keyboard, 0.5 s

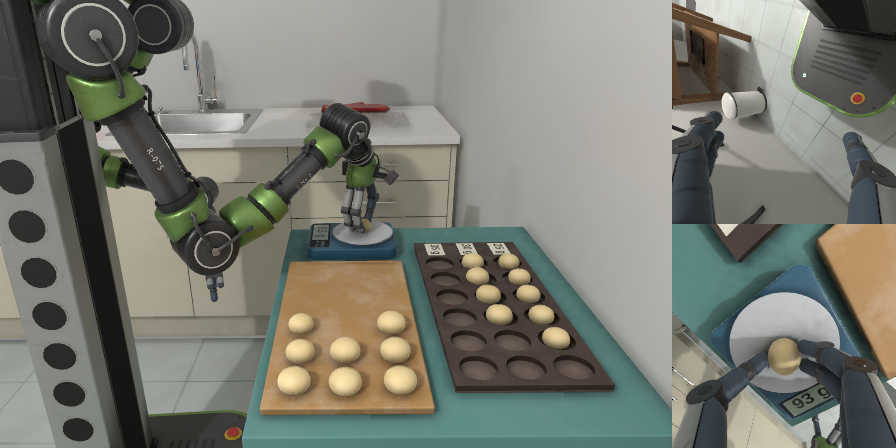R 49 442 1103, 0 100 0, -52 0 -85, 32, tips 0 -26 145, 12 23 146, -12 23 146. L -308 638 1163, 20 76 -62, -24 65 72, 126, tips 0 75 145, 12 -74 147, -12 -74 147. Base. Camera 1351, -1 38 93, 100 2 0

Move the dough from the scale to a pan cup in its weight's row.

R> r1 z12 thumb 0 -5 0 index 0 5 0 middle 0 5 0
